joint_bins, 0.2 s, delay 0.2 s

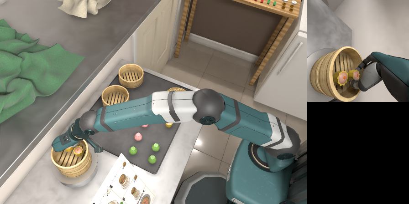R joints -27 54 64 23 -34, 732 333 159, 27 -24 -93, 59 80 -4, 17, tips 15 25 124, 15 69 125, 6 44 63. Torso joints 691. Base. Camera 300 545 1016, 24 -54 -81, -87 -49 7

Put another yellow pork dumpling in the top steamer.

128 129 127 129 129 4 128 128 128 128 128 128 128 128 128 128 128 128 128
